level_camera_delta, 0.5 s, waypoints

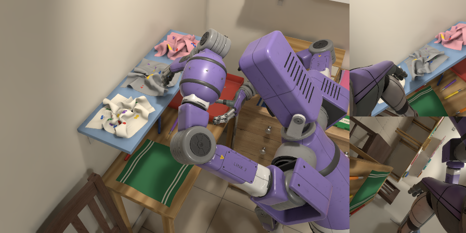R 123 969 921, -100 9 -4, 4 9 -99, 96, tips 15 -12 123, 21 106 124, 4 106 125, -13 107 122. L 2 719 811, 0 100 0, 89 0 -46, 96, tips 15 12 123, 21 -106 124, 4 -106 125, -13 -107 122. Base. Camera 1168, -3 73 68, 100 4 0

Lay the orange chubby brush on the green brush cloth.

R507524493484506483500t500500500r500500500 L500500500 B500500500
